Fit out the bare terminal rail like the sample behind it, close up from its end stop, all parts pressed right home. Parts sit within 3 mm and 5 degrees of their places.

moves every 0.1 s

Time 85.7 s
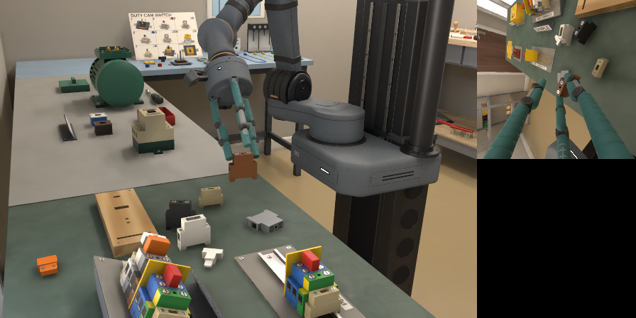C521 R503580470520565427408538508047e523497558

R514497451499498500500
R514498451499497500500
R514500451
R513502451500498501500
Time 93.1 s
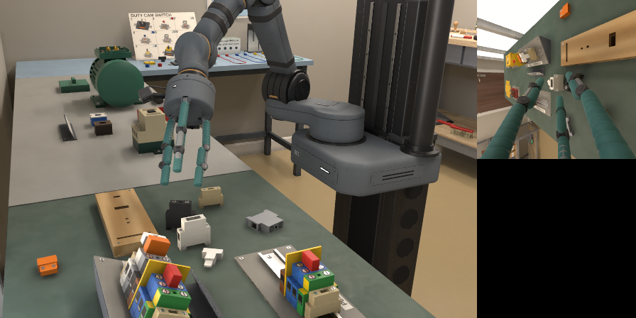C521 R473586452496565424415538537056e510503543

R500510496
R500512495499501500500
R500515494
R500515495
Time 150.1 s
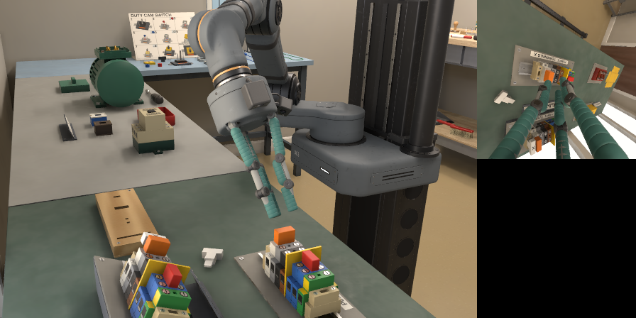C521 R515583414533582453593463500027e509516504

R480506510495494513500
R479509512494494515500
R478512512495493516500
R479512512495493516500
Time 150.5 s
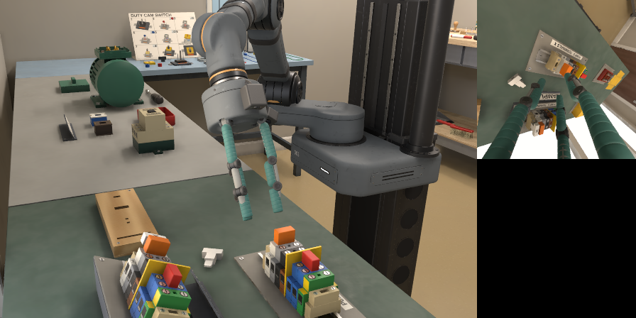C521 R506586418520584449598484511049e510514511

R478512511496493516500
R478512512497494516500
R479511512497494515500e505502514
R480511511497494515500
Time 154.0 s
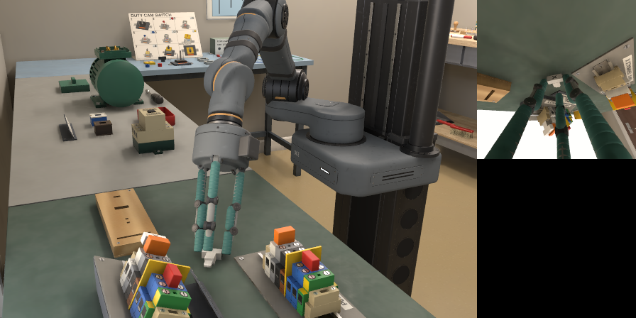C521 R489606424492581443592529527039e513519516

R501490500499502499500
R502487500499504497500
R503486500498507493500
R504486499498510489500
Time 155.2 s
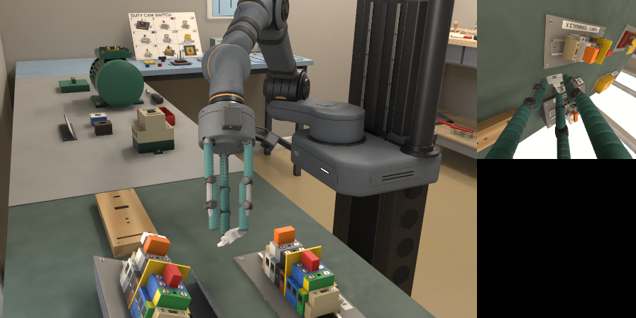C521 R496596423503577436593475474039e514515521

R508497500499517479500
R508497500499517479500e500504503
R509497499500517479500
R510497499500517479500
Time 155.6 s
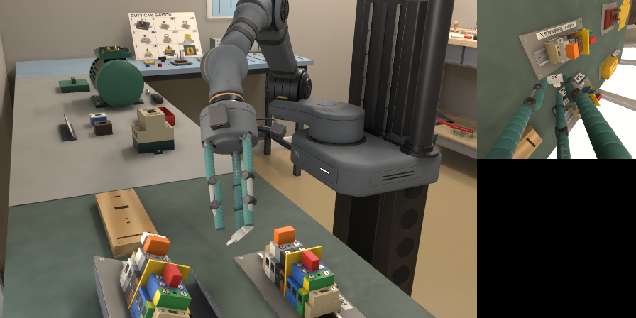C521 R500594423510574433567446450039e514516522

R509497499500517478500
R508497499500516478500
R508497499501516478500
R508497499502516478500
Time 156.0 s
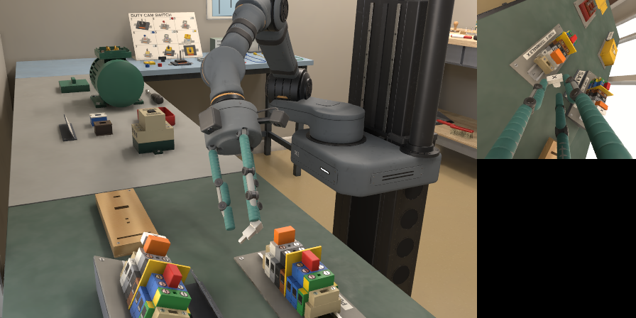C521 R504593422516570430532430437039e513516523

R508497499502516478500
R509496499502515478500
R509496499503515478500
R509497499503515478500
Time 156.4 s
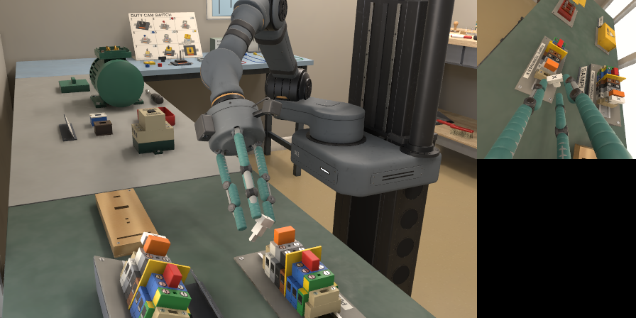C521 R507591422522566428492428431039e513515523

R509497499504515478500
R508497500504514478500
R508497499504513478500
R508498499504513478500
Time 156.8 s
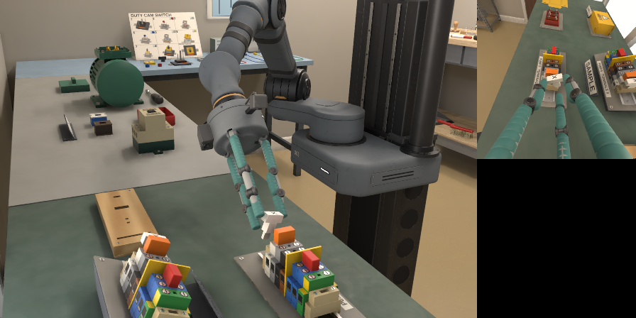C521 R511590422528562427455441433039e512515523

R507498499504511481500
R506498500503508486500
R504498500502506490500
R502499500502504494500
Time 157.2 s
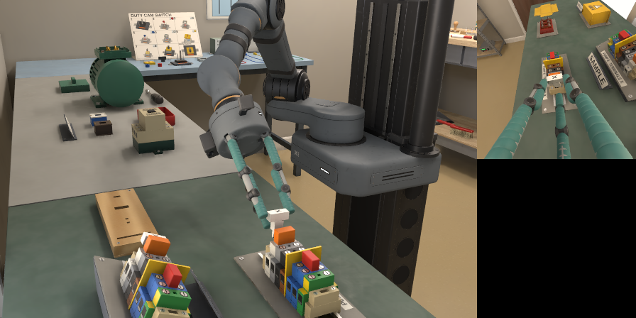C521 R514589421531559425434457438039e512515523

R501500500501502497500
hold
hold
hold
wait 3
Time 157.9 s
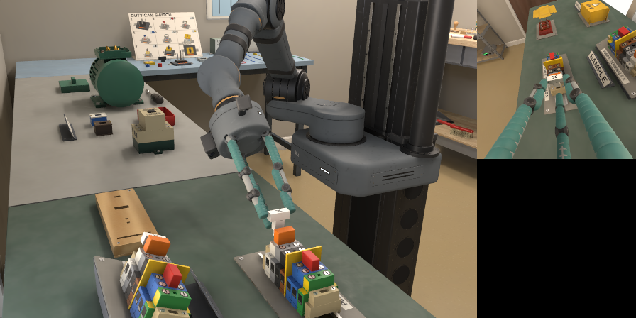C521 R514589421532559425432459439039e512515523

R500501499
R501503498
R501505498
R502506498499499499500
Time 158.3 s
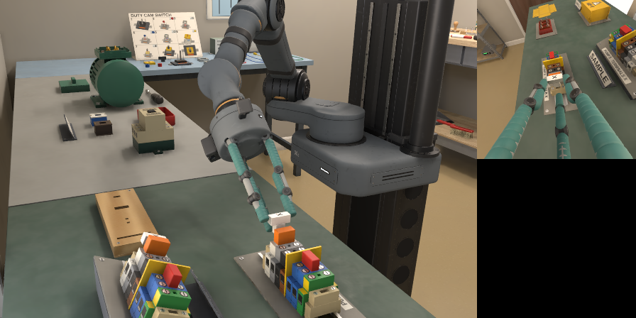C521 R514591421532559425432459439039e511515522

R501507499
R500508500
R500506500
R500504500
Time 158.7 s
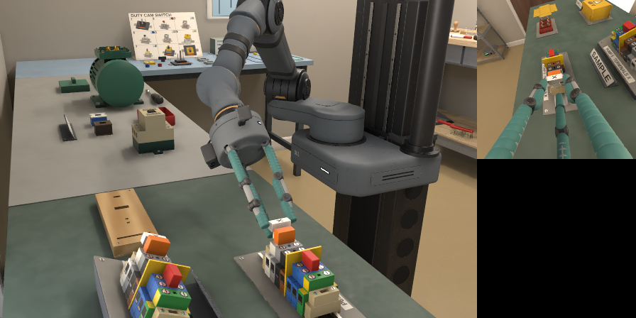C521 R514593421533558425432459439039e511517521

hold
hold
hold
R500502500
R500504500
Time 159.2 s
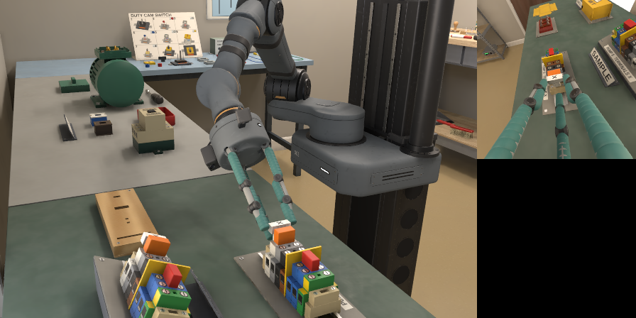C521 R514594421533558425432459439039e511518520

R500507500
R500509500501500501500
R500510500502500501500
R500514500503500501500
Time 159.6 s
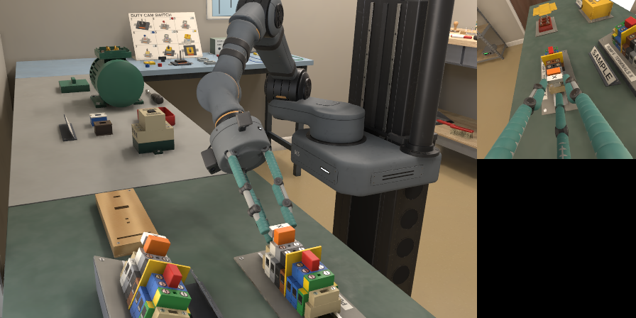C521 R514596421533557425432459439040e510519520

R499517500
R499518500504500502500
hold
R500517500
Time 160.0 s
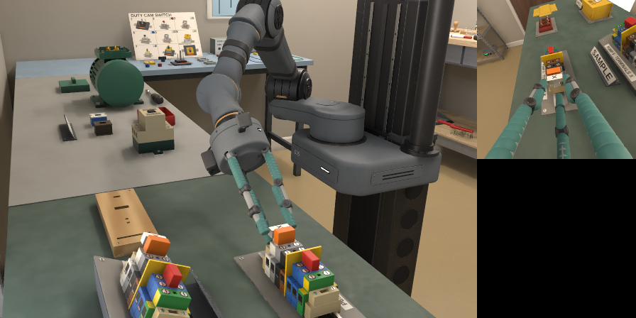C521 R514596421533557424432458440040e510520520

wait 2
R500515500
R500512500504500501500
R500508500
R500504500502500500500
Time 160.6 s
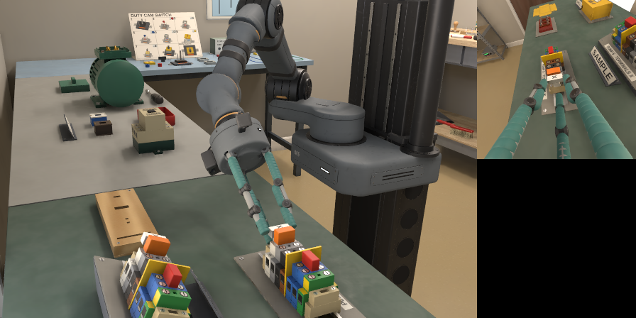C521 R514596421533557425432459439040e510519520

R500501500
R500499500501500500510
hold
hold
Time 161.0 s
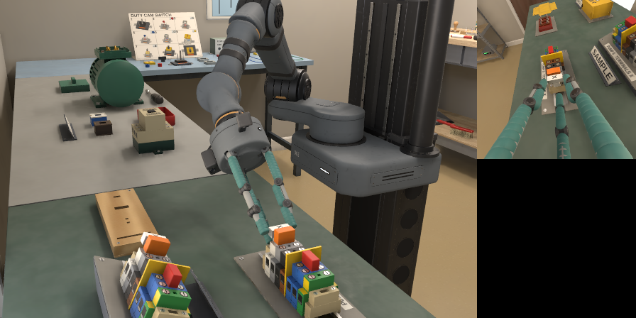C521 R514596421533558425432459439043e511519520

hold
hold
hold
R499496501
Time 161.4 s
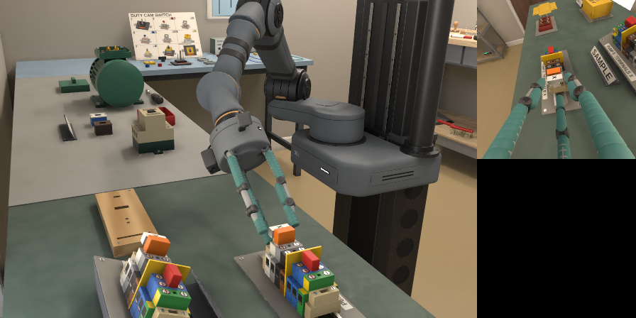C521 R514596421533558425432459439050e511519520

R498492503
R497486506
R497480509500500500540
R495472513500500500540
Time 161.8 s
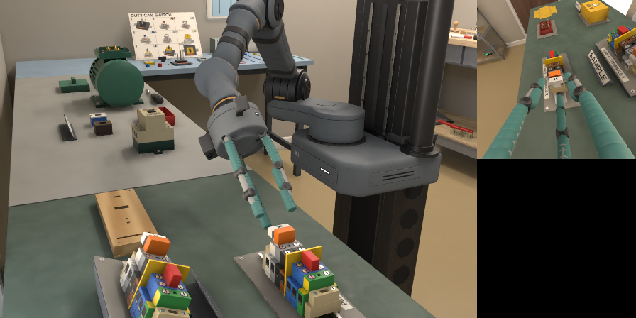C521 R513588424532558425432459439050e511515523

R493466516500500500540
R491462519500500500540
R491460522500500499540
R491463521500499499540
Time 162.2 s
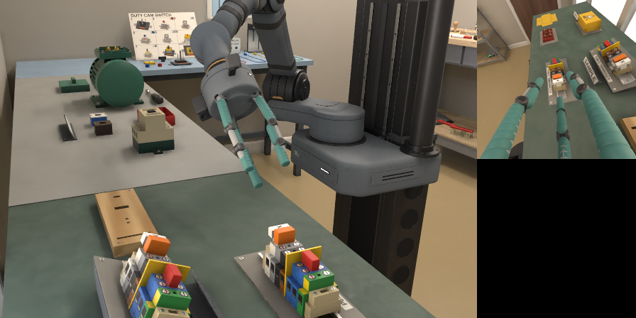C521 R509572432532557425431459440063e513507534

R492469518501499500540
R494478512501499500540
R497486508500500500540
R499493504500500500540
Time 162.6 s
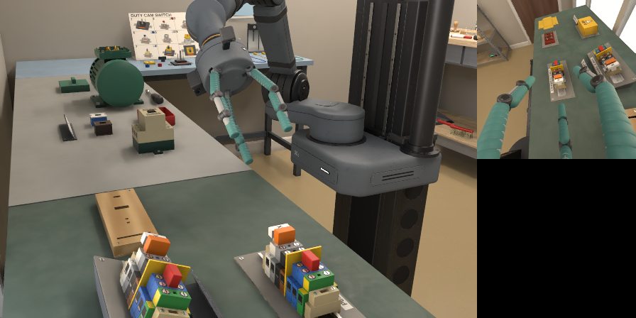C521 R507563437532558425432459439098e514503540

R500498501500500500534
hold
hold
hold
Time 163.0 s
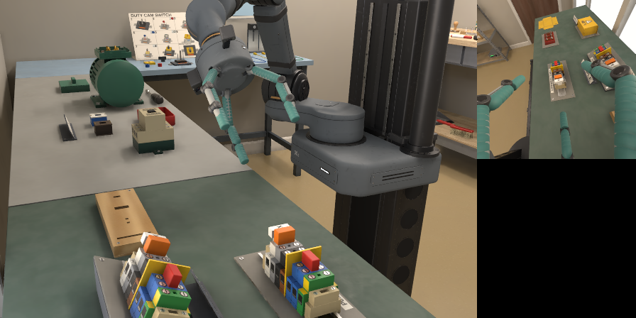C521 R507563437532558425432459439128e514503540

hold
hold
hold
hold
